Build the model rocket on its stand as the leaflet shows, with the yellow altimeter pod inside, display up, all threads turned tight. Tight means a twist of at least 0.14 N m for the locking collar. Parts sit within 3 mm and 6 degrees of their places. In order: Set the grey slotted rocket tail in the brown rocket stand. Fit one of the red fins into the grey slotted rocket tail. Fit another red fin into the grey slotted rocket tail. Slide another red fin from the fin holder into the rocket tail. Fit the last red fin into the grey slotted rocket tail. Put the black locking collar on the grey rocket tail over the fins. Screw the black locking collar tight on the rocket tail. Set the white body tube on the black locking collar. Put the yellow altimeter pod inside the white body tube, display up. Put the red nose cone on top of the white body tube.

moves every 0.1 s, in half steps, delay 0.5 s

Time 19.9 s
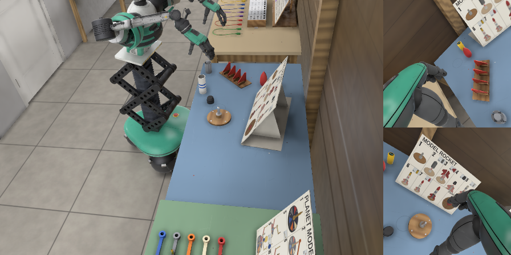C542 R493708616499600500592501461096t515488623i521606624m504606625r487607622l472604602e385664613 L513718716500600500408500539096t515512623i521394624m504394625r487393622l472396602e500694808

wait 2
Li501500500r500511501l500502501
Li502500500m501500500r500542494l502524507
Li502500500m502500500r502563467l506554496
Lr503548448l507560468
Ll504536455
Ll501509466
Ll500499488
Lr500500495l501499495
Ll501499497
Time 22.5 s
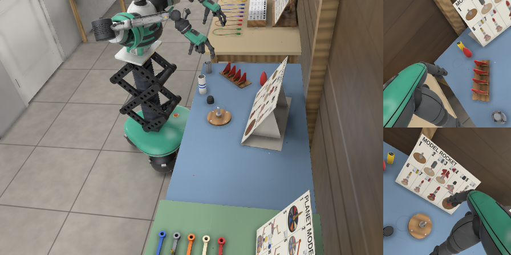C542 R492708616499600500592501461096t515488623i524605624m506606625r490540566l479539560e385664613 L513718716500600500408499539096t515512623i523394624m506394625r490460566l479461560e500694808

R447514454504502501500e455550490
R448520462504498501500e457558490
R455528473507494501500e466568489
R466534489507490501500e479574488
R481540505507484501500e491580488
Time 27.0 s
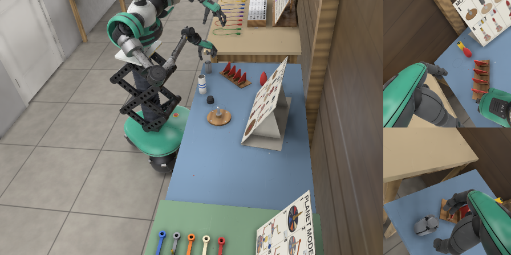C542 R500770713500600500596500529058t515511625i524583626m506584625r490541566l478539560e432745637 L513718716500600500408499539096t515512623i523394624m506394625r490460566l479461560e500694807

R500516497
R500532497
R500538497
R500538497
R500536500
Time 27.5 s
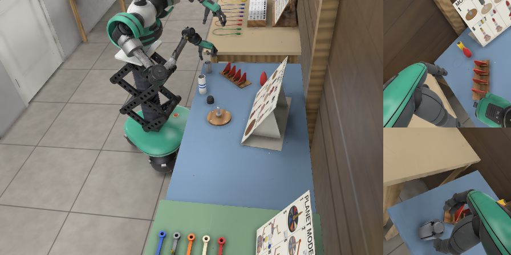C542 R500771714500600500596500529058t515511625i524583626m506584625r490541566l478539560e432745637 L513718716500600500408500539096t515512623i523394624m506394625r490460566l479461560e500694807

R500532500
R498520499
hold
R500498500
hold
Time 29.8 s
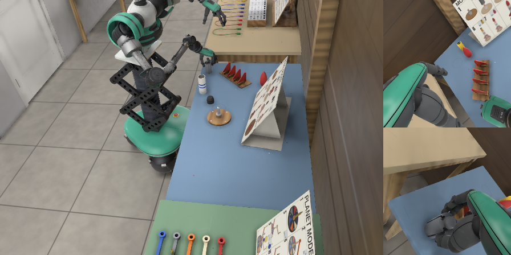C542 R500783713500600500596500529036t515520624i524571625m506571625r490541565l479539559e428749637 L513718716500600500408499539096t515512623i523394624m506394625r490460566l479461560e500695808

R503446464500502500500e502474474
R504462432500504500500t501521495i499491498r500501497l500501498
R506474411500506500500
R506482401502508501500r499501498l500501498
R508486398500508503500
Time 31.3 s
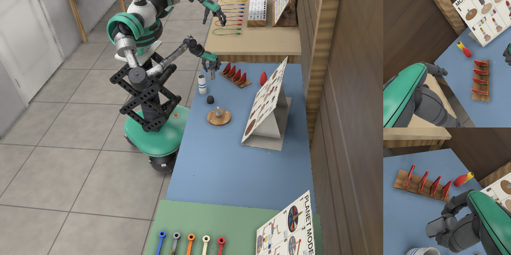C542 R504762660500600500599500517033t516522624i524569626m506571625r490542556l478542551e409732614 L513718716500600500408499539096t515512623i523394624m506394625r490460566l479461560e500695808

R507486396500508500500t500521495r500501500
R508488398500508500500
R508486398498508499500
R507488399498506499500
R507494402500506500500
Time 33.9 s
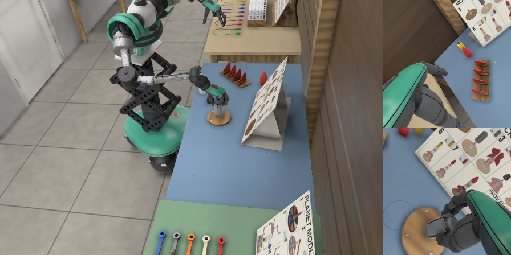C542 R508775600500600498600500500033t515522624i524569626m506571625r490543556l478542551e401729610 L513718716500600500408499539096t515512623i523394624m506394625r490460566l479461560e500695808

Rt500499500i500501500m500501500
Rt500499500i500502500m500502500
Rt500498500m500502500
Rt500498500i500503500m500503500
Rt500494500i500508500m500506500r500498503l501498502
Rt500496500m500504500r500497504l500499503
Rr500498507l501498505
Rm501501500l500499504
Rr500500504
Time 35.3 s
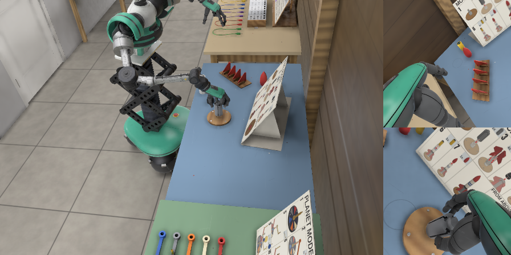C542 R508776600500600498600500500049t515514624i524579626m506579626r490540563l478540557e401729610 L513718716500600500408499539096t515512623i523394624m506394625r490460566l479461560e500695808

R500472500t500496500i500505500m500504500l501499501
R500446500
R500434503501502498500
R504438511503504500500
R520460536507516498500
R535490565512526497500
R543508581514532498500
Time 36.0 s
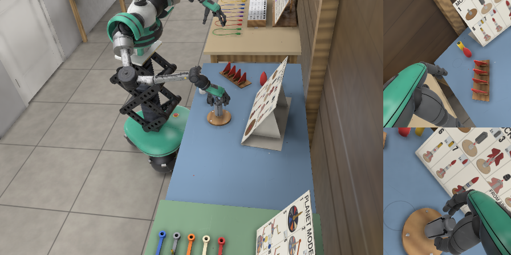C542 R509770600500600498600500500056t515512624i524583626m507582626r490540566l479539560e401727610 L513718716500600500408499539096t515512623i523394624m506394625r490460566l479461560e500695808

R546512584515534497500e541520519
R545516585516534495500
R544516587515534494500
R544518587515534494500
R545516585515534494500
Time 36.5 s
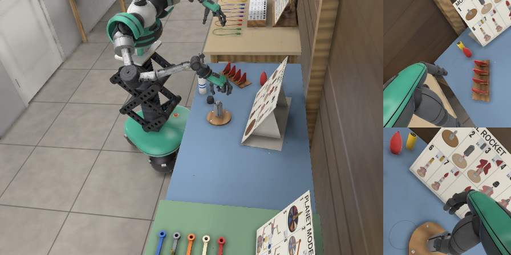C542 R515762613503600506598498482058t515511624i524584626m507583626r490540566l479539560e407728611 L513718716500600500408499539096t515512623i523394624m506394625r490460566l479461560e500695808

R545516585513534493500
R544516587512534491500
R542516586513536490500e550524554
R542516586513536490500
R542516586511534489500
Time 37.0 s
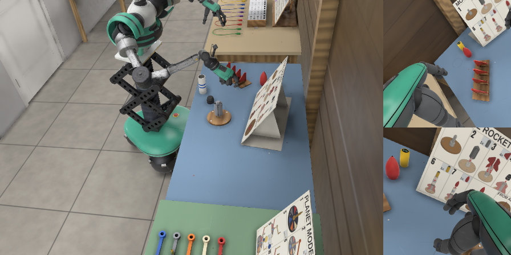C542 R528767637511598518588499452058t515511624i524584626m507583626r490540566l479539560e419736620 L513718716500600500408499539096t515512623i523394624m506394625r490460566l479461560e500695807

R541518587510534490500
R537516577510530490500
R531512562509524492500
R516506535504514495500
hold
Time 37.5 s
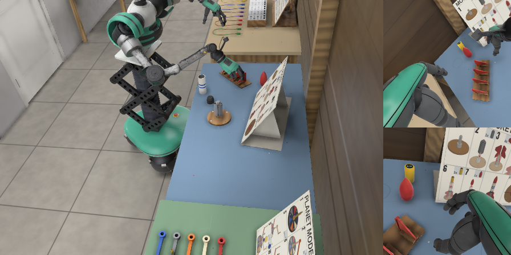C542 R540771660527594523567499426058t515511624i524584626m507583626r490540566l479539560e433743636 L513718716500600500408499539096t515512623i523394624m506394625r490460566l479461560e500694808

R498498499500500500500
hold
R501502498t500504500i500499500m500497500
R502516497500498500500t500509500i500493500m500491500e498500493
R501530496t500513500i500490500m500488500e495504494
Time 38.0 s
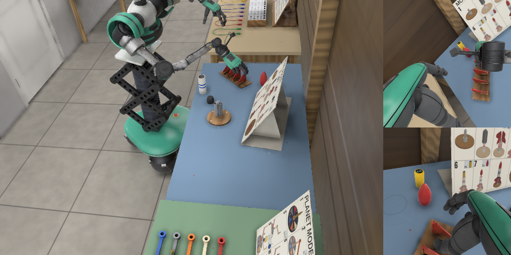C542 R547774673536591522553500415058t515511624i524584626m507583626r490540566l479539560e440745648 L513718716500600500408499539096t515512623i523394624m506394625r490460566l479461560e500694808

R499530494500498500500t500511500i500489500m500487500e492506497
R500522497t500509500m500494500
R498518499t500503500i500492500m500495500
R500518500i500497500m500499500
R500516500t501506498i500494498m500495498r500500499l500500499
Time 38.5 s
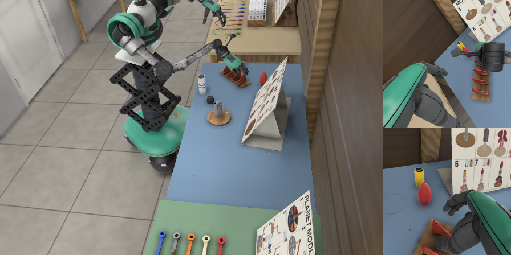C542 R547777673536591523553500415042t515519625i524577626m507575626r490540566l479539560e440746647 L513718716500600500408499539096t515512623i523394624m506394625r490460566l479461560e500695808

R500518500t500502500i500498500m500499500r500500501l500501500
R500518500i500499500r500500501
R499516502
R499510502
Rr500500499l500499500
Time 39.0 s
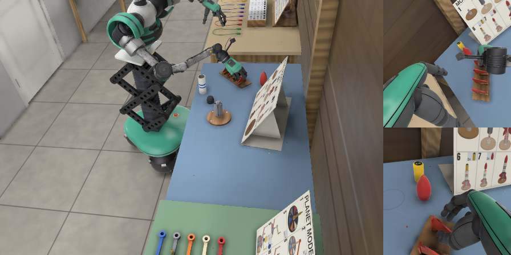C542 R547783672535591523554500416024t515527624i524567625m507566625r490540566l479539560e439747648 L513718716500600500408499539096t515512623i523394624m506394625r490460566l479461560e500694808

hold
hold
hold
hold
R500496500
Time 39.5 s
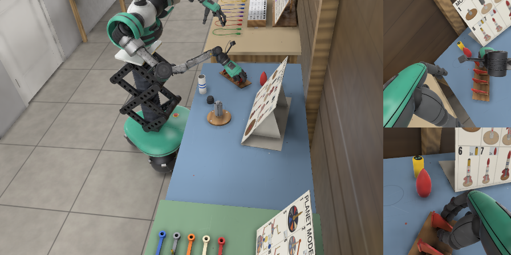C542 R547787672535591523554500416023t515528625i524565625m507566626r490540566l479539560e438748649 L513718716500600500408499539096t515512623i523394624m506394625r490460566l479461560e500694808

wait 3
Rt500506500i500495500m500494500
hold
Rt500505500i500494500m500494500
Rt500505500i500494500m500494500
Rt500505500i500494500m500494500
Rt500505500i500494500m500494500
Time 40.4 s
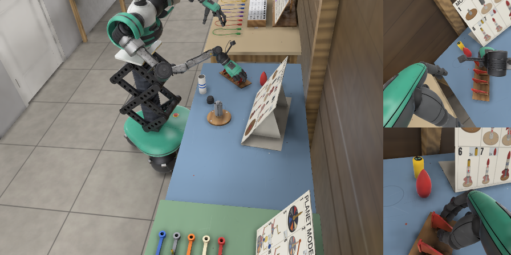C542 R547786672535591523554500416020t515529625i524564626m507564626r490540566l479539560e438748648 L513718716500600500408499539096t515512623i523394624m506394625r490460566l479461560e500694808

Rt500505500i500494500m500495500
Rt500503499i500497499m500498499
Rt500505498m499497498l500500499
Rt501510496i499497498m499495497r500500497l501500498
Rt501513496i498495498m499494497l501500497
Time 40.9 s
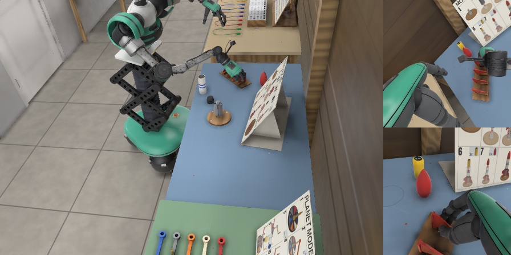C542 R547786672535591523554500416002t515538625i524555626m507554626r490540566l479539560e438748648 L513718716500600500408499539096t515512623i523394624m506394625r490460566l479461560e500694808

Rt501511496r500500497
R500492500t501511496i499494498r500500497l501500497
R500476500r500500497
R498466499r500500497l500501498
R497464498r500500497l500500498
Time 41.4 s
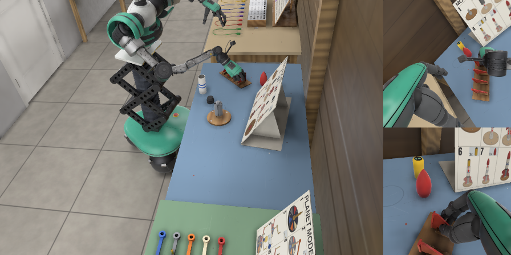C542 R547786672535591523554500416000t515539624i524553625m506553626r490540564l479539558e438748648 L513718716500600500408499539096t515512623i523394624m506394625r490460566l479461560e500694808

R493464489500496500500
R488462476500494500500r500501498l500501498
R480460454500488500500e477488452
R469458433500480500500e460484431
R460456414500476500500r499501499l500501499e448482424 L499506482500502500500
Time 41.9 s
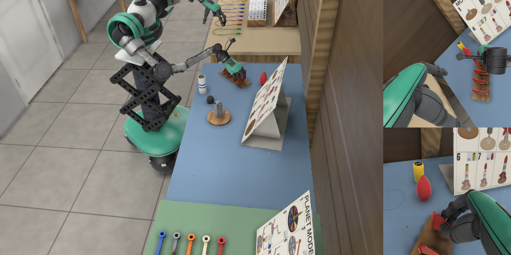C542 R547780672536591523554500416000t515539624i524553625m506553626r491540559l479539554e439747648 L513718716500600500408499539096t515512623i523394624m506394625r490460566l479461560e500694808

R457454411500476500500e442480428 L498518453500504500500
R459454410500476500500e443474433 L499530426500508500500
R459458410502474501500r500502499l500501499 L500538409500510500500
R457462409502474501500 L500542402500510497500
R457466409500474500500 L498544398498510499500
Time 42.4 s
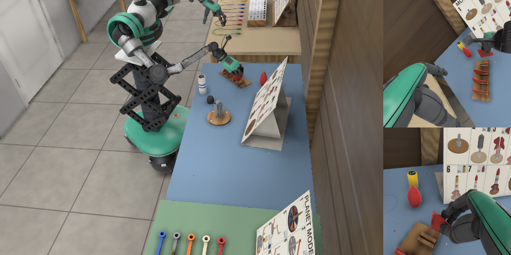C542 R540769658532591527565500424000t515539624i524553625m506553626r490541557l479541552e430744633 L513718715499600500408499540096t515512623i523394624m506394625r490460566l479461560e501695806

R455470407500474500500 L497542399498510499500e508512415
R457476406500474500500 L499542400498512499500e502510416
R455482405500474500500 L500542399498512499500e496512416
R455488405500474500500 L501544397498510499500e490516414
R455490405500474500500 L498542398498510499500e485516415
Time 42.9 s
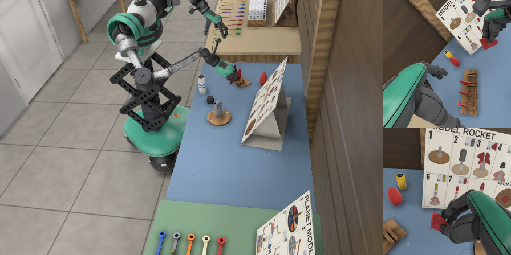C542 R529758634525591534581500441000t515539624i524553625m506553626r490543556l478542551e415736618 L513728691499600501412499547096t515512623i523394624m506394625r490460566l479461560e506698785

R455494405500472500500 L498544398498512499500e479516416
R455496407500474500500 L501538407497510498500
R457502411500474500500 L502532423497508498500
R467516432499480502500 L499520449
R483534464499490502500 L500508477498502499500
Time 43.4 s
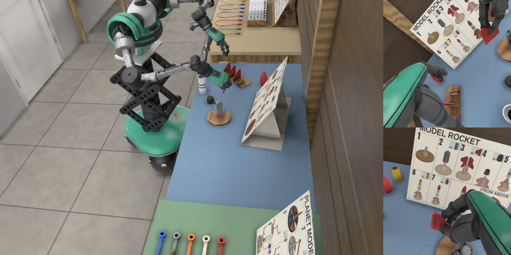C542 R516754608516591539593500463000t515539624i524553625m506553626r490543556l478542551e405729611 L512740663499600501417499556096t515512623i523394624m506394625r490460566l479461560e504701762

R494536488
R498520499500498500500
hold
hold
Ri498494497
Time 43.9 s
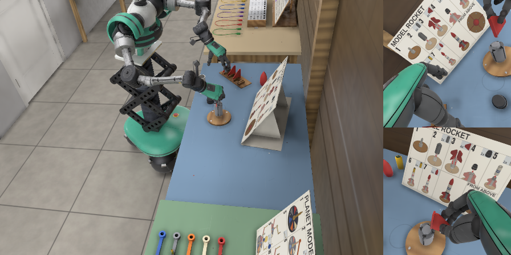C542 R507757588508590542598500481000t515539624i524553625m506553626r490543556l478542551e406727610 L512748646500600501421499561096t515512623i523394624m506394625r490460566l479461560e499704747

R499502502497502498500
R500506503496506492500
R499508504496506489500
R499508504498504493500
R500506503
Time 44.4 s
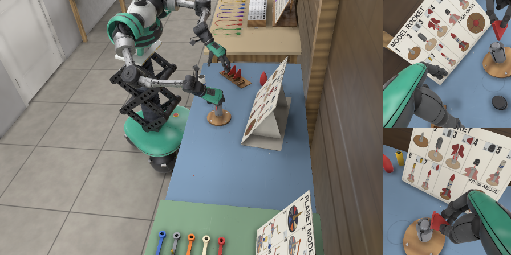C542 R506760588508590542598500482000t515539624i524553625m506553626r490543556l478542551e407728611 L512748646500600500421500561096t515512623i523394624m506394625r490460566l479461560e499704747

hold
R499502502
hold
hold
R500498500
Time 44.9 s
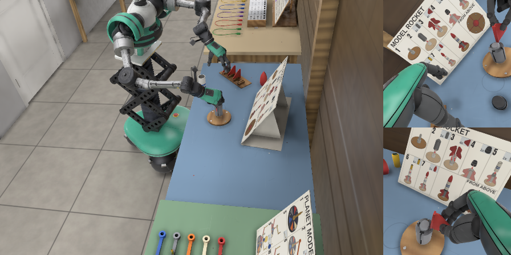C542 R507762589514591539597494478000t515539624i524553625m506553626r490543556l478542551e402730611 L512748646500600500421500561096t515512623i523394624m506394625r490460566l479461560e499704747

hold
hold
R502500501496498502500
R500502503
R500504503m500493496
R500504500
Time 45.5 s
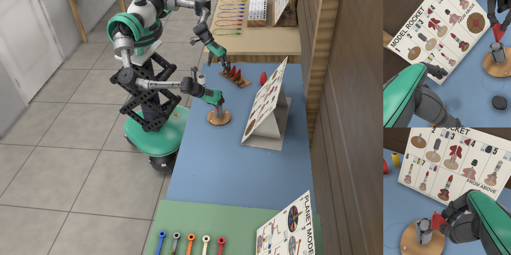C542 R507762589514591539597494478000t515539624i524553625m506553626r490543556l478542551e402730611 L512748646500600500421500561096t515512623i523394624m506394625r490460566l479461560e499704747

R500506500
hold
hold
hold
R500498500
R499492502
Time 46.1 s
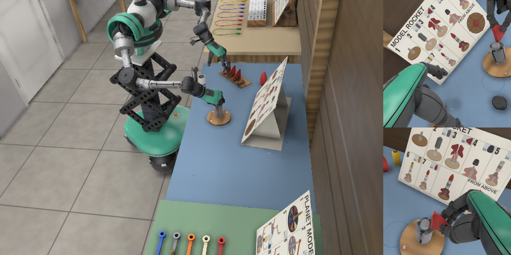C542 R507763589513592538598495479000t515539624i524553625m507553625r490543556l478542551e402730611 L512748646500600500421500561096t515512623i523394624m506394625r490460566l479461560e499704747

R499492502
hold
hold
R500498500
hold
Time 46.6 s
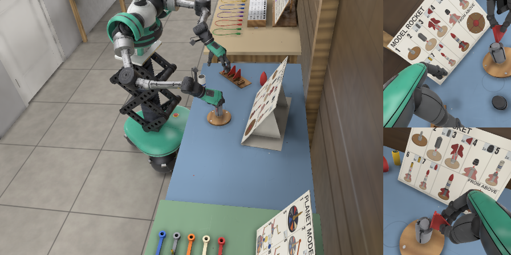C542 R507763589513592538598495479000t515539624i524552625m507552625r490543556l478542551e402730611 L512748646500600500421500561096t515512623i523394624m506394625r490460566l479461560e499704747

hold
R502500501500498503500
R502502501
R502500501502498501500
hold
R499502502
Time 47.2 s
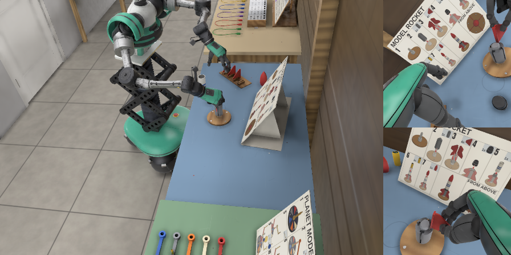C542 R507762589513592538598495479000t515539624i524553625m507552625r490543556l478542551e402730611 L512748646500600500421500561096t515512623i523394624m506394625r490460566l479461560e499704747

R499506502
R500506500
R500504500
R500502500
hold
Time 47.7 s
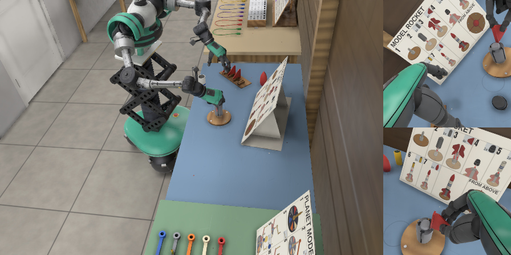C542 R507762589511591539598496481000t515539624i524553625m507552625r490543556l478542551e404730611 L512748646500600500421500561096t515512623i523394624m506394625r490460566l479461560e499704747

hold
R499508502500502500500
R497518500
R498528499
R500536500
R500542500
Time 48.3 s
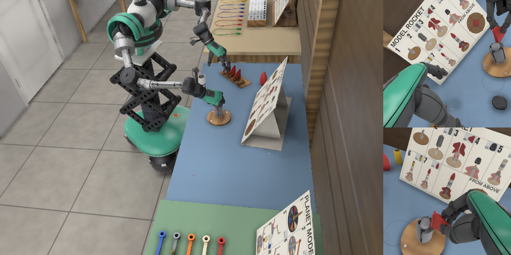C542 R507764589511591539598496481000t515539624i524553625m507552625r490543556l478542551e404730611 L512748646500600500421500561096t515512623i523394624m506394625r490460566l479461560e499704747

R500542500
R500540503t502512496i499495498m499494497
R499536502
R500522500
hold
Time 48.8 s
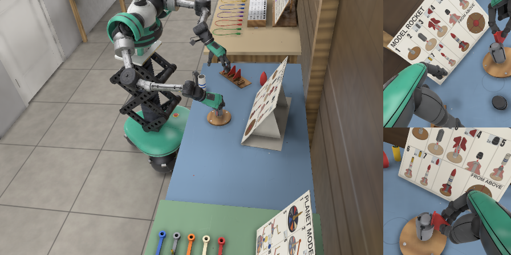C542 R507771589511591539598496480000t515539624i524553625m507552625r490543556l478542551e404733613 L512748646500600500421500561096t515512623i523394624m506394625r490460566l479461560e499704747

hold
hold
hold
Rt502509497i499496499m500495498
Rt501503499i500499499m500498499
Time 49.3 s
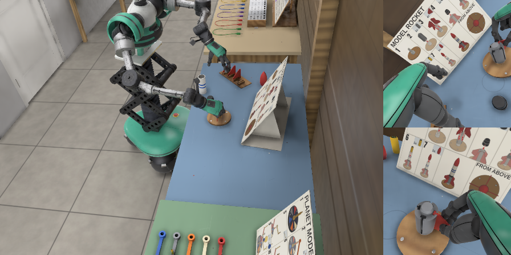C542 R507779589511591539598496480000t515539624i524553625m506553625r490543556l478542551e404735614 L512748646500600500421500561096t515512623i523394624m506394625r490460566l479461560e499704747

Rt500499500i500501500m500501500
Rt500499500
Rt500498500i500502500m500502500
Rt500498500i500503500m500503500
Rt500495500i500506500m500507500r500499501l500499501
Rt500496500r500499502
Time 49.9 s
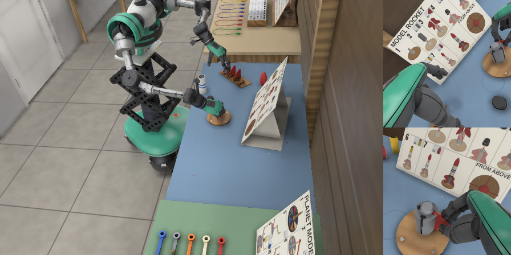C542 R507779589511591539598496480001t515538624i524554625m506554626r490543556l478542551e404735614 L512748646500600500421500561096t515512623i523394624m506394625r490460566l479461560e499704747

Ri500504500r500498506l501498505
Rr500499504l501499504
Rl501499506
Rr500500502
Rl500499503
Rr500500502
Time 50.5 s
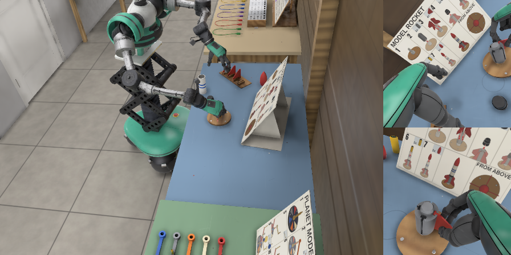C542 R507779589511591539598496480012t515533624i524560625m506561625r490542557l478541552e404735614 L512748646500600500421500561096t515512623i523394624m506394625r490460566l479461560e499704747

Rr500500502l500500501
R500496500t500497500i500503501m500503500r500500502
R500474500t500495500i500505501m500505500r500500502e493486492
R500450500
R498430499r500499501
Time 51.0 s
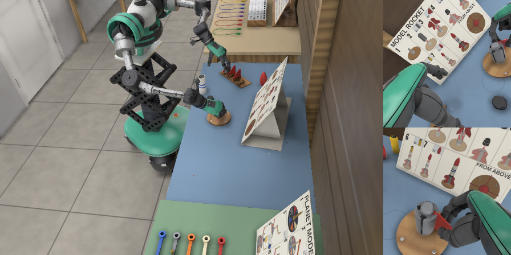C542 R507779589511591539598496480014t515532624i524561625m506561626r490541563l478539559e404735614 L512748646500600500421500561096t515512623i523394624m506394625r490460566l479461560e499704747

R499422502
R499418502
R499420502
R498430499
R498446499
R499470502
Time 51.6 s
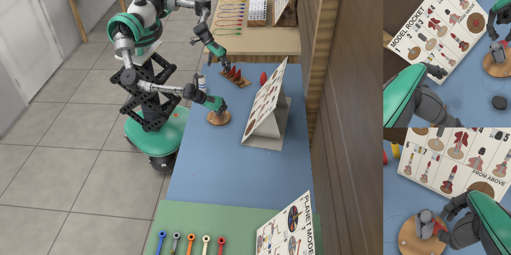C542 R507768589512591539598496480023t515528624i524566626m506566626r490540566l478539559e403731611 L512748646500600500421500561096t515512623i523394624m506394625r490460566l479461560e499704747

hold
hold
hold
hold
hold
